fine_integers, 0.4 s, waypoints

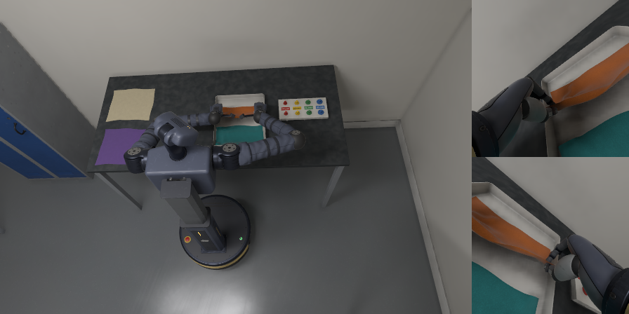R 541 -353 64, 21 -1 -98, 98 -1 21, 0, tips 15 41 123, 17 55 123, 6 45 63, -11 43 56, -22 42 51. L 546 -123 67, 21 1 -98, -98 -3 -21, 0, tips 15 -38 125, 17 -52 126, 7 -45 63, -10 -43 56, -22 -42 50. Base. Camera -626 -380 1734, 46 9 -88, 1 -100 -9
54115,-35327,6441,21175,20943,2200,0,1523,4085,12257,1671,5452,12345,645,4510,6273,-1054,4310,5607,-2199,4182,5111,54603,-12265,6712,-21364,20794,-2214,0,1482,-3837,12494,1665,-5175,12565,650,-4514,6283,-1040,-4299,5556,-2208,-4202,5050,0,0,0

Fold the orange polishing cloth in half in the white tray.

54175,-35377,6733,21252,21008,2156,0,1710,5687,11565,1889,3930,11651,637,4480,6319,-1077,4340,5597,-2139,4150,5137,54632,-12255,7014,-21387,20821,-2146,0,1695,-5627,11819,1943,-3584,11952,652,-4516,6273,-1061,-4330,5544,-2167,-4200,5041,0,0,1
